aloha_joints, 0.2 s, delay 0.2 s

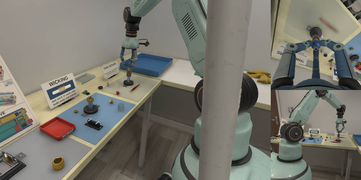R joints 21 25 81 5 64 -133, 504 -185 124, 0 1 -100, -35 94 1, 22, tips 0 -19 146, 17 9 146, -15 10 146. Torso joints 164. Base. Camera -126 475 407, 59 -68 -44, -73 -68 6
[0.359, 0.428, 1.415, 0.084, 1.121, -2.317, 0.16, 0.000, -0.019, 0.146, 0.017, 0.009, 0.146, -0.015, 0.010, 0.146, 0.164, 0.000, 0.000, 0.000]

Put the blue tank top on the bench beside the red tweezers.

[0.411, 0.336, 1.573, 0.097, 1.061, -2.378, 0.05, 0.000, -0.012, 0.143, 0.006, 0.003, 0.141, -0.004, 0.003, 0.141, 0.164, 0.000, 0.000, 0.000]
